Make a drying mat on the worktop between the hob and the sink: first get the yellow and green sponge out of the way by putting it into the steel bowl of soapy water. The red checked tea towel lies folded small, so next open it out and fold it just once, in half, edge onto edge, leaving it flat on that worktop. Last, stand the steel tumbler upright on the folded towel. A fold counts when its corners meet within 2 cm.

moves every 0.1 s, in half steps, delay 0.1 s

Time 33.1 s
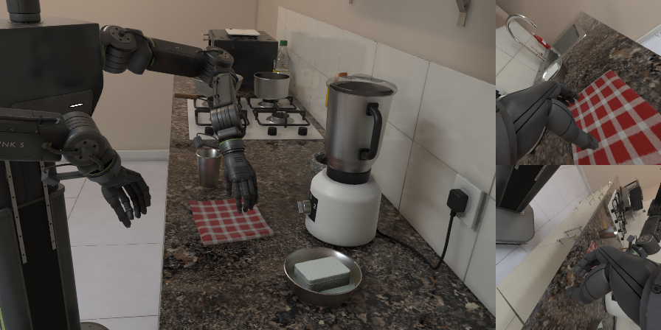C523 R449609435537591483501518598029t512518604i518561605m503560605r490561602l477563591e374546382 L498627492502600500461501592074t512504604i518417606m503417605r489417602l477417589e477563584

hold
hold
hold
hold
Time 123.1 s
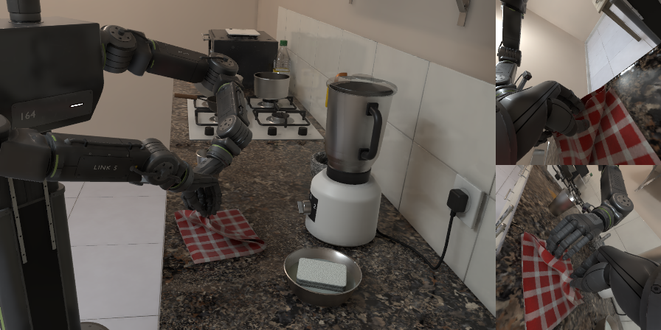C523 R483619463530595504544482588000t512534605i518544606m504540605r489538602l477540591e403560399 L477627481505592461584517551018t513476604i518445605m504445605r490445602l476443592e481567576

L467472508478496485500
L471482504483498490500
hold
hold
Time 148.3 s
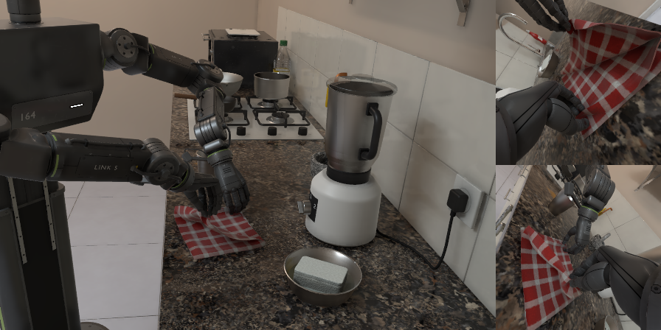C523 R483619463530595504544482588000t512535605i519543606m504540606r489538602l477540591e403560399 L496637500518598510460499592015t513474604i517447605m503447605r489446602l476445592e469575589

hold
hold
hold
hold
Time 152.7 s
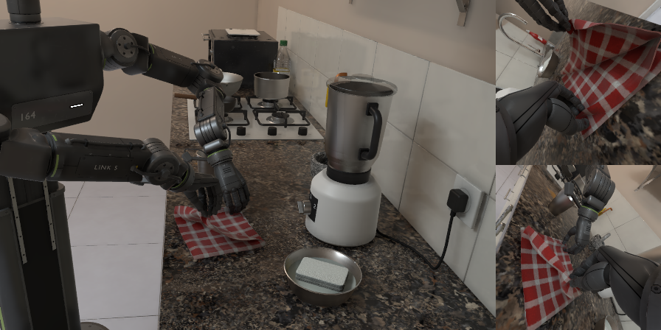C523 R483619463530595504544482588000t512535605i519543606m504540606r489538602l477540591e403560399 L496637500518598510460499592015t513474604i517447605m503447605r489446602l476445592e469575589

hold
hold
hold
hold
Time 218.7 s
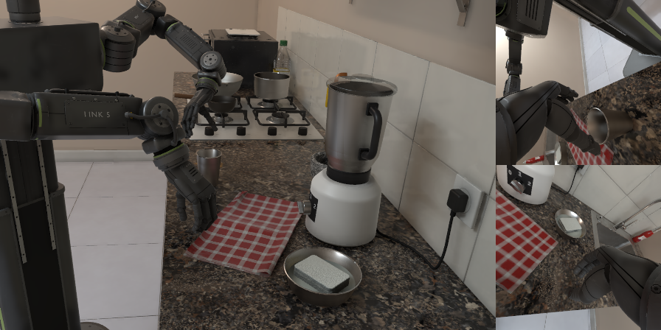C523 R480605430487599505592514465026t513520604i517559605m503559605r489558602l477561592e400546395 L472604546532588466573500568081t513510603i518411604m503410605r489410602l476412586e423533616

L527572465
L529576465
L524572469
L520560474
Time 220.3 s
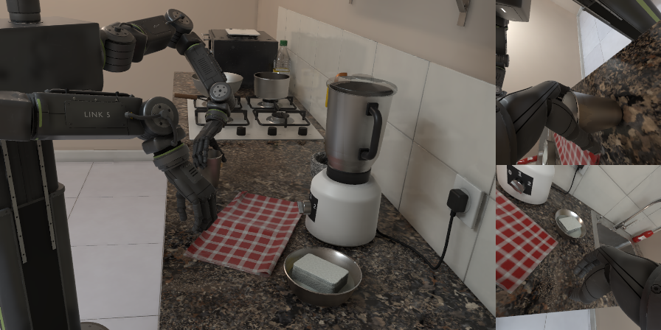C523 R480605429487599505592514465026t513520604i517559605m503559605r489558602l477561592e400546395 L480623538532588466573500568079t512509604i518410604m503426605r490427602l477422591e443542612

Lt501475503i499511503m500501500
Lt501475502i499512503m500504500
Lt501482501i499511503m500506499
Lt501486501i499513503m500507499
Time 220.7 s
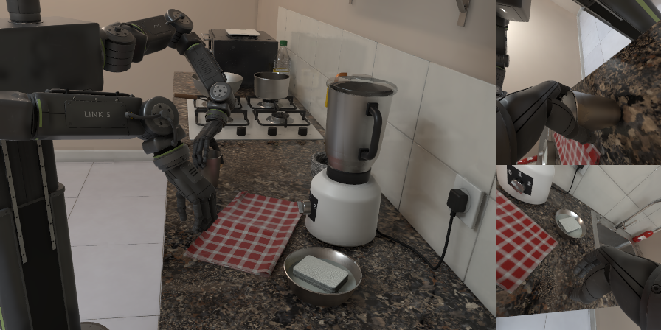C523 R480605430487599505592514465026t513520604i517559605m503559605r489558602l477561592e400546395 L480623538532588466573500568065t512496606i518413605m503423605r489421602l476420590e443542612

Li499511503
Lm501505500
hold
hold
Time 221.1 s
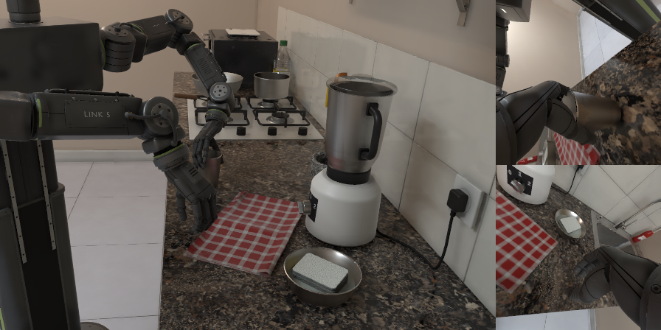C523 R480605429487599505592514465026t513520604i517559605m503559605r489558602l477561592e400546395 L480623538531588466573500568068t512498606i518411604m503424605r489421602l477420590e443542612

hold
hold
hold
hold
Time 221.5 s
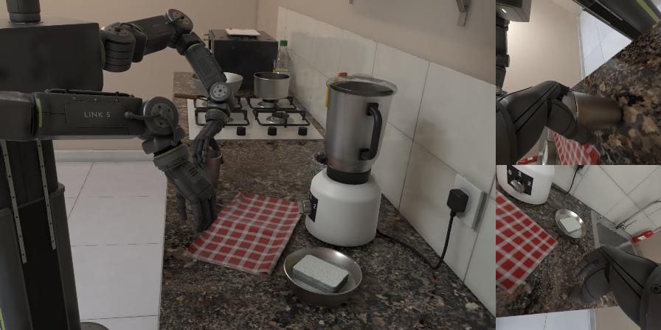C523 R480605429487599505592514465026t513520604i517559605m503559605r489558602l477561592e400546395 L480623538531588466573500568068t512498606i518411604m503424605r489421602l477420590e443542612

hold
hold
hold
hold
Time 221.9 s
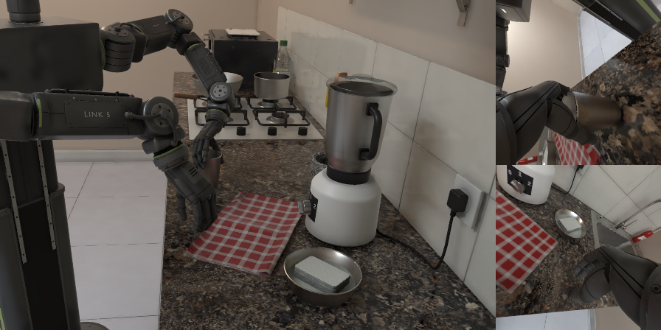C523 R480605429487599505592514465026t513520604i517559605m503559605r489558602l477561592e400546395 L480623538531588466573500568068t512498606i518411604m503424605r489421602l477420590e443542612

hold
hold
hold
hold
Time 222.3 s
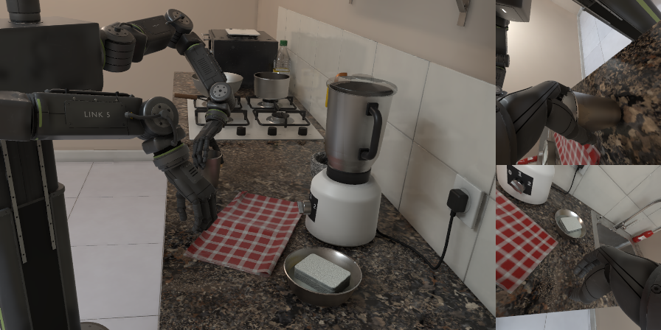C523 R480605429487599505592514465026t513520604i517559605m503559605r489558602l477561592e400546395 L480623538531588466573500568068t512498606i518411604m503424605r489421602l477420590e443542612

hold
hold
hold
hold
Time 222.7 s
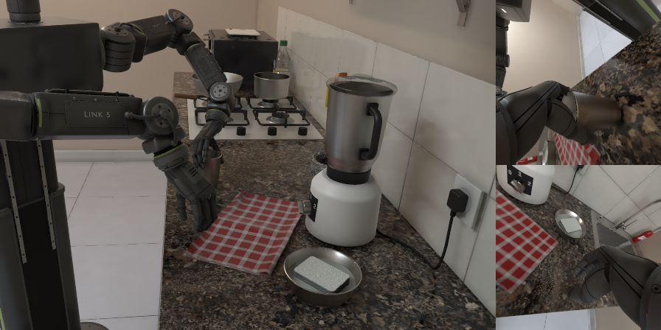C523 R480605429487599505592514465026t513520604i517559605m503559605r489558602l477561592e400546395 L480623538531588466573500568068t512498606i518411604m503424605r489421602l477420590e443542612

hold
hold
hold
hold
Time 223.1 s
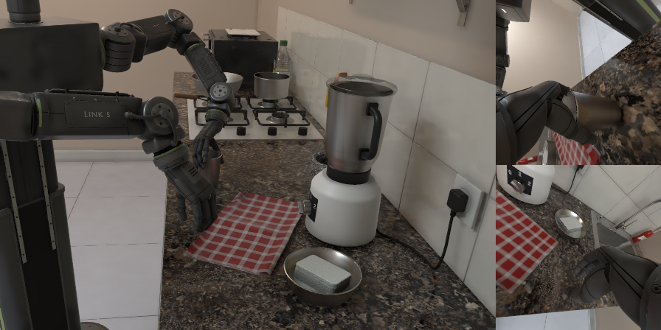C523 R480605429487599505592514465026t513520604i517559605m503559605r489558602l477561592e400546395 L480623538531588466573500568068t512498606i518411604m503424605r489421602l477420590e443542612

hold
hold
hold
Lt500486501i500513503
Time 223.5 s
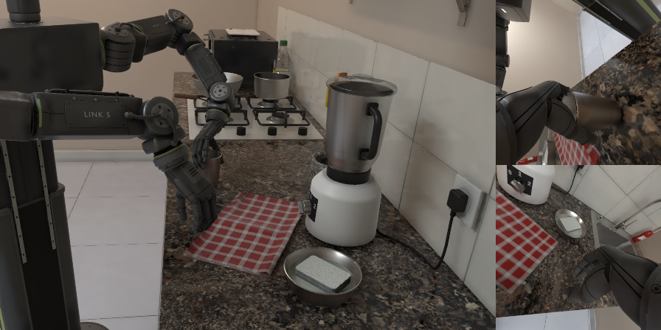C523 R480605429487599505592514465026t513520604i517559605m503559605r489558602l477561592e400546395 L480623538531588466573500568068t512498606i518411604m503424605r489421602l477420590e443542612

hold
hold
Li499511502
hold
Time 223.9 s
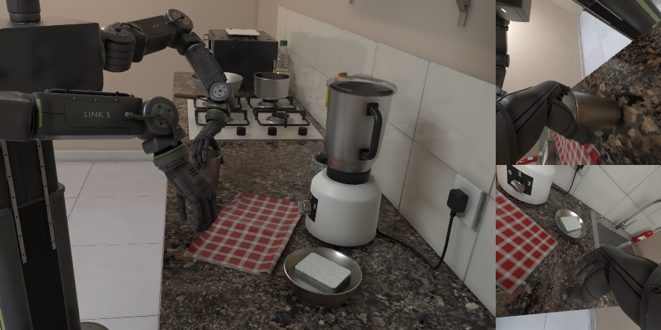C523 R480605429487599505592514465026t513520604i517559605m503559605r489558602l477561592e400546395 L480623538531588466573501568065t512497606i518416606m503424605r489421602l476420590e443542612

hold
Lt501486501i499508502m500506500
hold
hold
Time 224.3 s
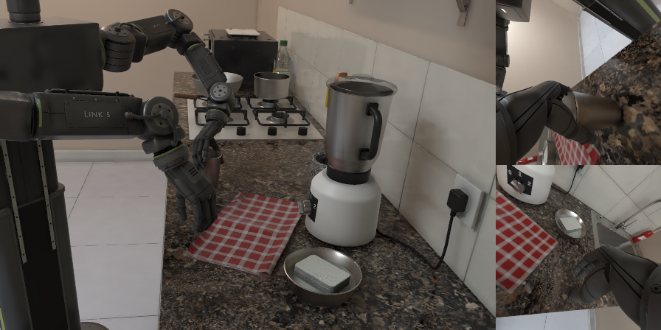C523 R480605429487599505592514465026t513520604i517559605m503559605r489558602l477561592e400546395 L480623538531588466573501568065t512497606i518416606m503424606r489421602l477420590e443542612

hold
hold
hold
hold
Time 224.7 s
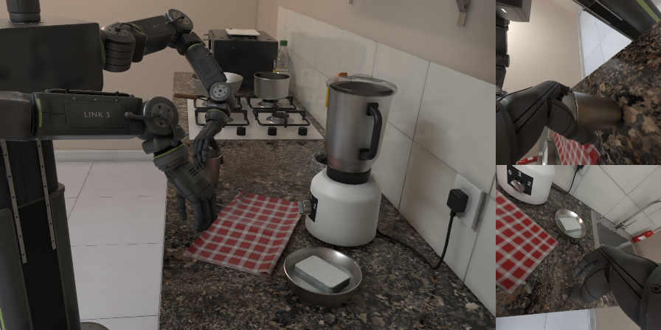C523 R480605429487599505592514465026t513520604i517559605m503559605r489558602l477561592e400546395 L480623538531588466573501568065t512497606i518415605m503424606r489421602l476420590e443542612

hold
hold
hold
hold
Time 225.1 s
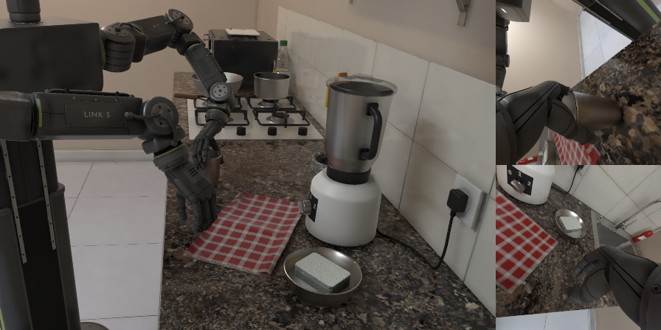C523 R480605429487599505592514465026t513520604i517559605m503559605r489558602l477561592e400546395 L480623538531588466573501568065t512497606i518415605m503424606r489421602l477420590e443542612

hold
hold
hold
hold
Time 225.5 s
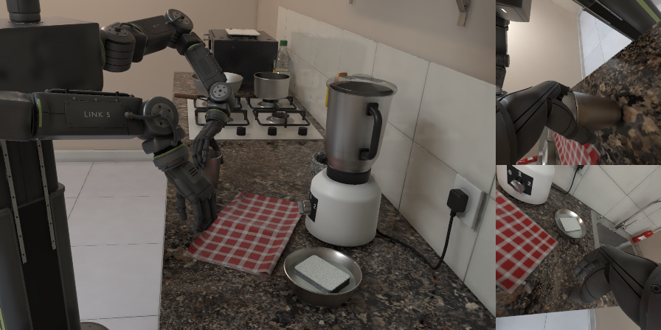C523 R480605429487599505592514465026t513520604i517559605m503559605r489558602l477561592e400546395 L480623538531588466573501568065t512497606i518415605m503424606r489421602l477420590e443542612

hold
hold
Lt500487501i499509502m501505500
hold
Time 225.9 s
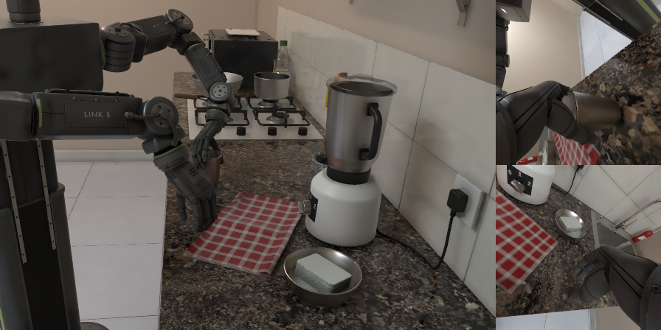C523 R480605429487599505592514465026t513520604i517559605m503559605r489558602l477561592e400546395 L480623538531588466573501568065t512497606i518415605m503424606r489421602l477420590e443542612

hold
Li499511502
hold
hold
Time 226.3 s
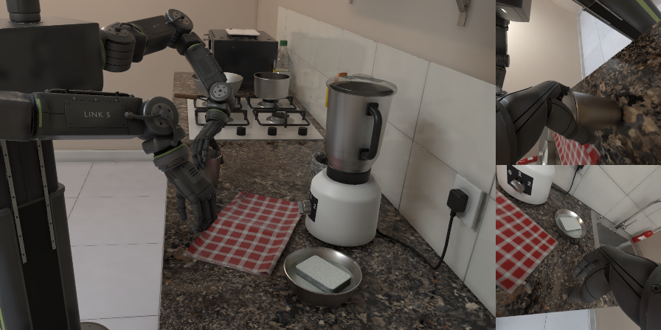C523 R480605429487599505592514465026t513520604i517559605m503559605r489558602l477561592e400546395 L480623538531588466573501568064t512497606i518417606m503424606r489421602l477420590e443542612

Li500508502m500506500
hold
hold
hold
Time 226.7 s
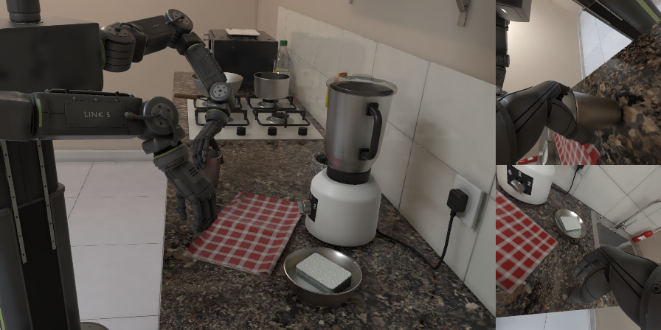C523 R480605429487599505592514465026t513520604i517559605m503559605r489558602l477561592e400546395 L480623538531588466573501568065t512497606i518415605m503424606r489421602l477420590e443542612

hold
L501484496
L503468492
L503454490
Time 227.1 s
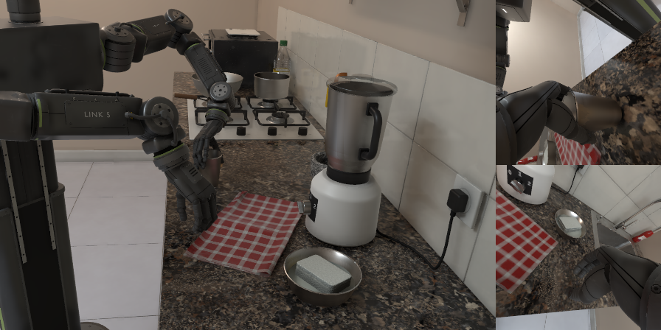C523 R481605430487599505592514465026t513520604i517559605m503559605r489558602l477561592e400546395 L480622538531588466573500568065t512497606i518416606m503425606r490421602l477420590e443542612

L503450490
L501462494
hold
hold
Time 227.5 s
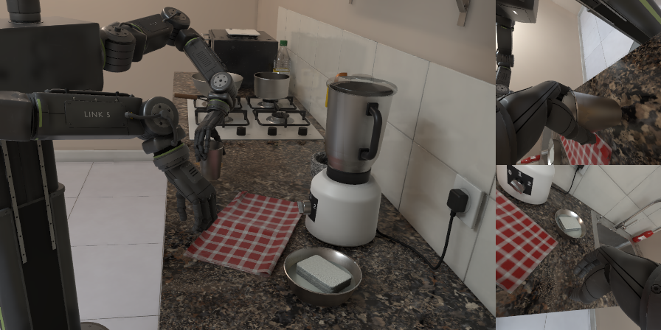C523 R480605429487599505592514465026t513520604i517559605m503559605r489558602l477561592e400546395 L481615537532588466573500568065t512497606i518416606m503425606r489421602l477420590e441540613

hold
hold
hold
hold
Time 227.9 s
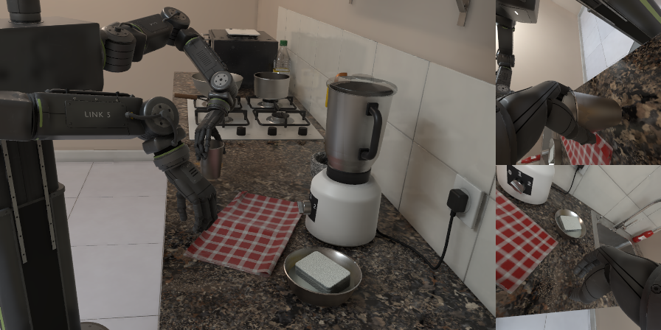C523 R481605430487599505592514465026t513520604i517559605m503559605r489558602l477561592e400546395 L481615537532588466573500568065t512497606i518416606m503425606r490421602l477420590e441540613

L513494481500496500500
L529492462500492500500
L549490438500488500500t501487501i498510502m501505500
L561488421500486500500
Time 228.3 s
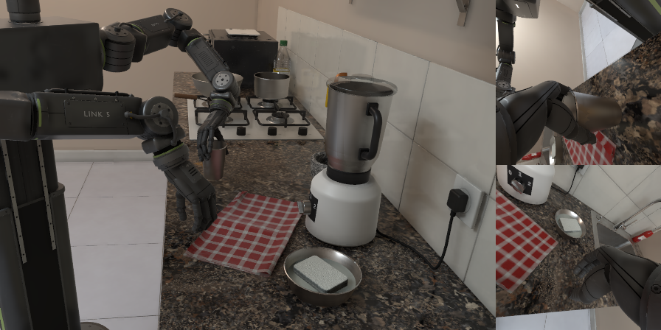C523 R480605430487599505592514465026t513520604i517559605m503559605r489558602l477561592e400546395 L484614533532589467571500570065t512497606i518416606m503425606r490421602l477420590e443541612

L568488410500484498500
L573488407498482498500
L575490405498480498500
L575492405498480498500
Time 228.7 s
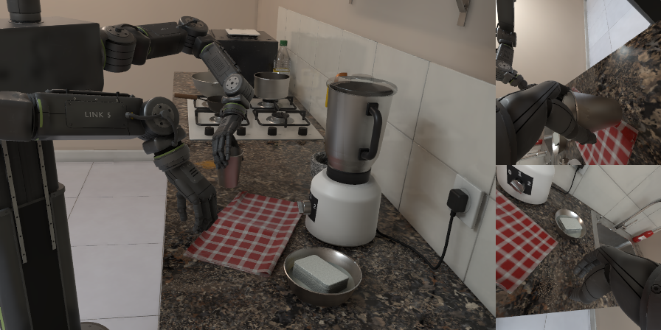C523 R481605429487599505592514465026t513520604i517559605m503559605r489558602l477561592e400546395 L496613519535589470565500576064t512497606i517416606m504425607r490421602l477420590e456545606

L575496405500480498500
L571504406500480498500
L561526419498484498500
L547546438498488498500
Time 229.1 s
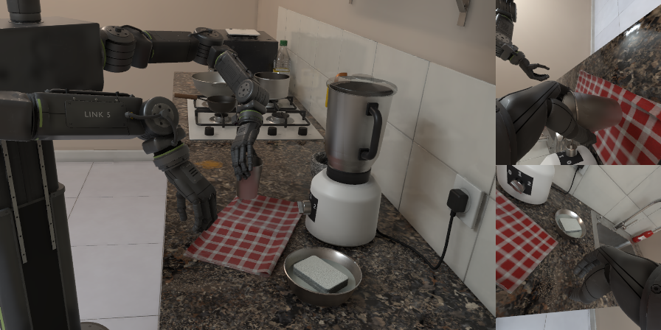C523 R481605429487599505592514465026t513520604i517559605m503559605r489558602l477561592e400546395 L509613504538589474556500583064t512497606i517416606m504425607r490421602l477420590e469551595

L527554461
L515550480
L505532493
hold
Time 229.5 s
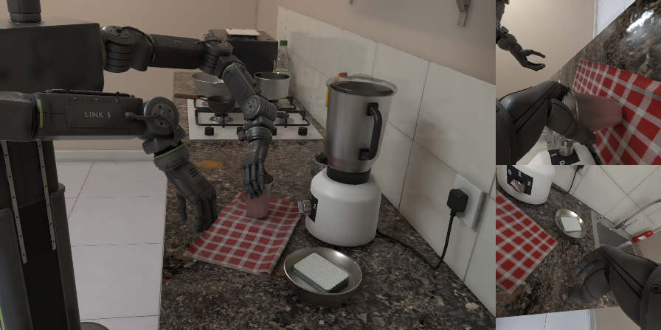C523 R481605429487599505592514465026t513520604i517559605m503559605r489558602l477561592e400546395 L514622497540588475553500585064t512497606i517416606m504425607r490421602l477420590e476556587

hold
hold
hold
hold
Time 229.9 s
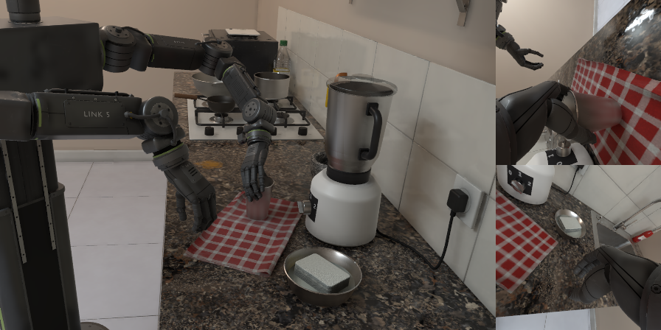C523 R480605430487599505592514465026t513520604i517559605m503559605r489558602l477561592e400546395 L514623497540588475553500585064t512497606i517416606m503425607r490421602l477420590e477557587

hold
Lt500489501i500507502m500504500
Lt500495501i500503501m500502500
Lt500501500i500501500m500499500
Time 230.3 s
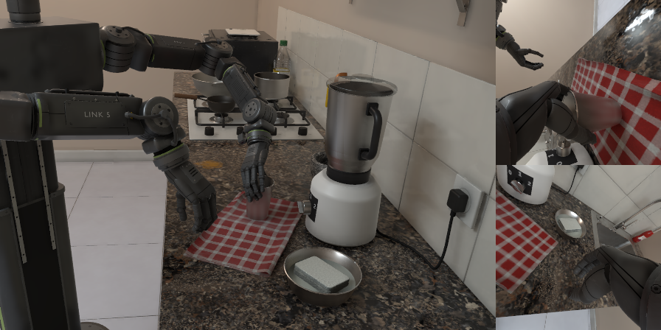C523 R480605430487599505592514465026t513520604i517559605m503559605r489558602l477561592e400546395 L514623497540588475553500585066t512498606i518414605m503425607r490421602l477420590e477557587

Li499503501r500499500l500499499
Lt500498501i499502501m500497500r500497500l500498499
Lt500498501i499500500m500497500r500497500l500497499
Lt501499501i500499500m500494500r500494500l499494497
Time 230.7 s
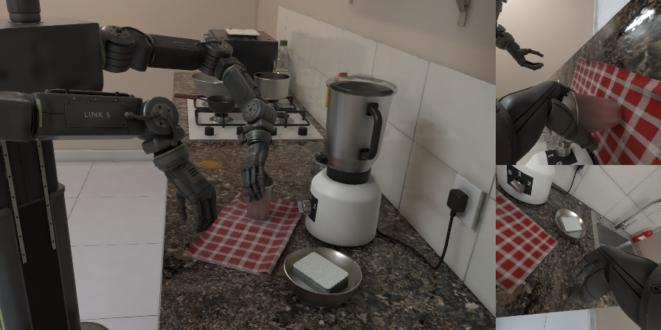C523 R480605429487599505592514465026t513520604i517559605m503559605r489558602l477561592e400546395 L514623497540588475553500585076t511505605i517412604m503423607r489419602l477421590e477557586

Lt502501500m500488499r500494500l500494497
Lt502503500r500494500l500494497
Lt502503499i501502501r500496500
Lt501502499
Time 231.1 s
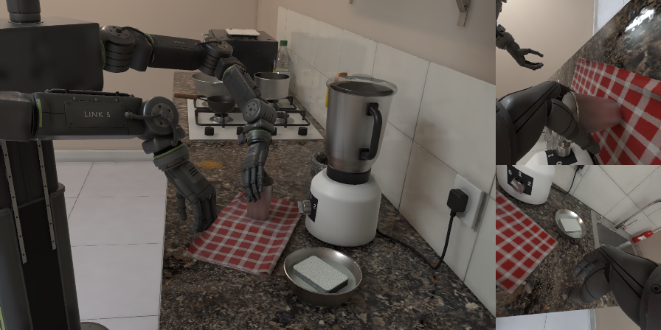C523 R480605430487599505592514465026t513520604i517559605m503559605r489558602l477561592e400546395 L514623497540588475553500585081t512510603i517411604m503411606r489412602l476413586e477557586

hold
Lt500501500
Li500499500
hold
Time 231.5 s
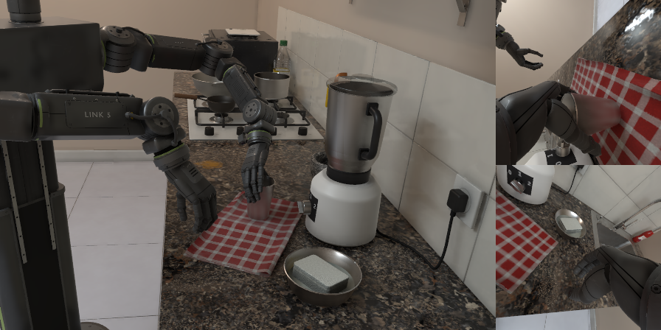C523 R481605429487599505592514465026t513520604i517559605m503559605r489558602l477561592e400546395 L514623497540588475553500585081t513512603i518412605m503410606r489410602l476412586e477557586

Lt500499501
hold
Lt500498501
hold
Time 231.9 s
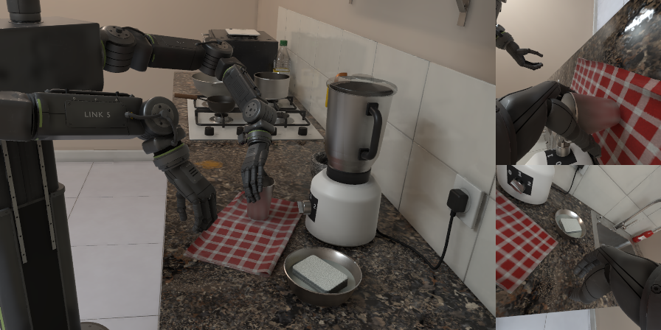C523 R480605429487599505592514465026t513520604i517559605m503559605r489558602l477561592e400546395 L514623497540588475553500585081t513512603i518411604m503410606r489410602l476412586e477557586

Lt500498501
Lt500497501i499499500
L492486503
L485470506
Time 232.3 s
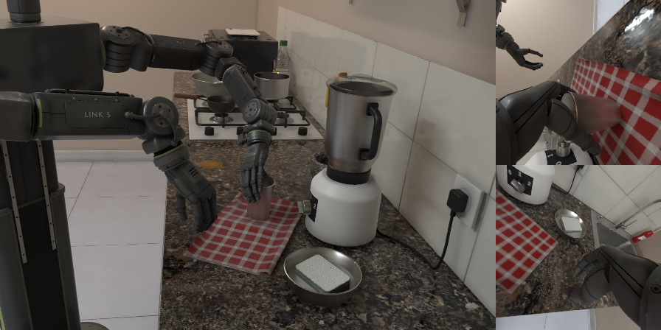C523 R480605429487599505592514465026t513520604i517559605m503559605r489558602l477561592e400546395 L514623497540588475553500585081t513510603i518411604m503410606r489410602l476412586e477557587

L474444515
L463422521t500501500
L456402524
L452390526i501500500
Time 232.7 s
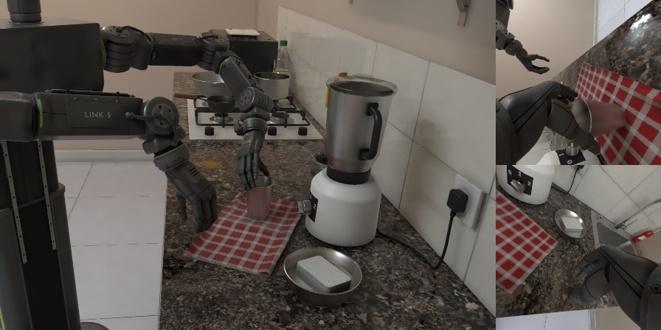C523 R481605429487599505592514465026t513520604i517559605m503559605r489558602l477561592e400546395 L510614499540588475553500585081t513510603i517410604m503410606r489410602l476412586e474554590

L454386524
L459388523
L465402520
L472420514
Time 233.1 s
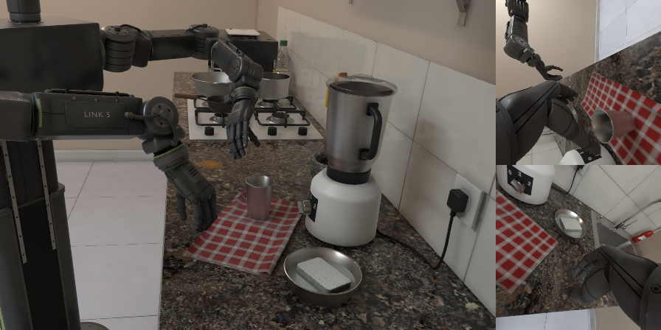C523 R480605430487599505592514465026t513520604i517559605m503559605r489558602l477561592e400546395 L504598503541588475552500585081t513510603i518411604m503410606r489410602l476412586e467548598

L481448510
L489472505
hold
hold
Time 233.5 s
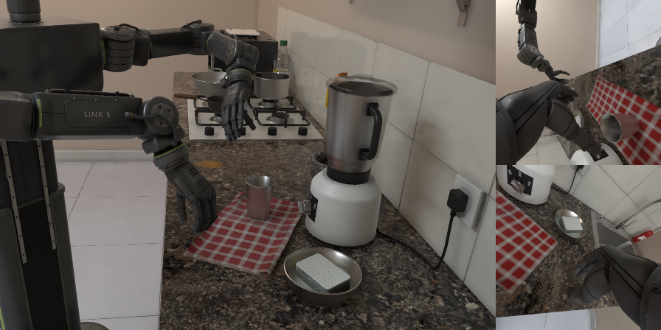C523 R480605430487599505592514465026t513520604i517559605m503559605r489558602l477561592e400546395 L501587505540588475553500585081t513510603i518411604m503410606r489410602l476412586e464546600

hold
hold
hold
hold
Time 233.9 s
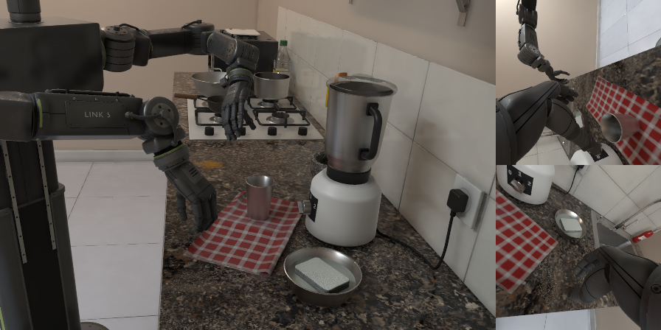C523 R481605430487599505592514465026t513520604i517559605m503559605r489558602l477561592e400546395 L501587505540588475553500585081t513510603i518411604m503410606r489410602l476412586e464546600

hold
hold
hold
hold
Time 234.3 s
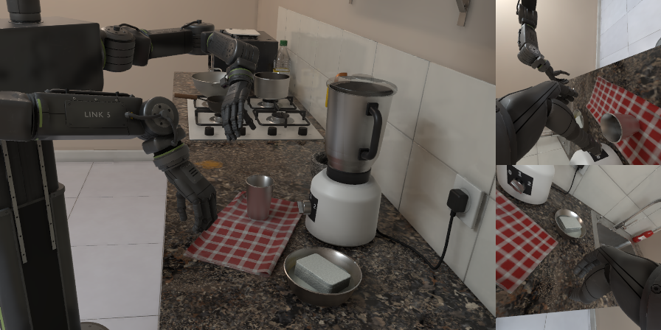C523 R481605429487599505592514465026t513520604i517559605m503559605r489558602l477561592e400546395 L501587505540588475553500585081t513510603i518411604m503410606r489410602l476412586e464546600

hold
hold
hold
hold
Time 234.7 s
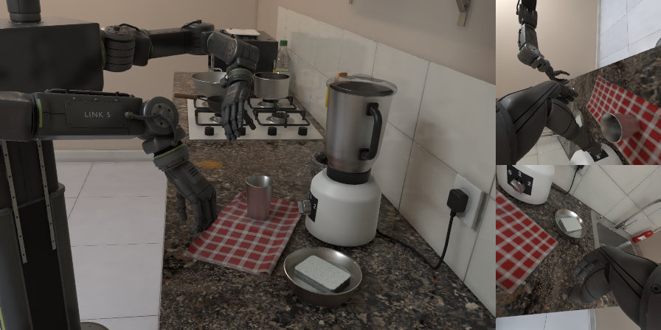C523 R480605430487599505592514465026t513520604i517559605m503559605r489558602l477561592e400546395 L501587505540588475553500585081t513510603i518411604m503410606r489410602l476412586e464546600

hold
hold
hold
hold
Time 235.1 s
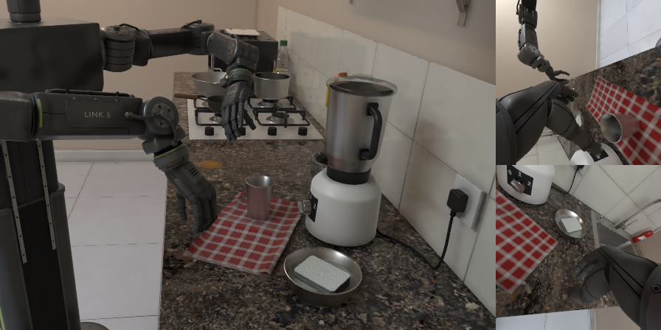C523 R481605429487599505592514465026t513520604i517559605m503559605r489558602l477561592e400546395 L501587505540588475553500585081t513510603i518411604m503410606r489410602l476412586e464546600

hold
hold
hold
hold
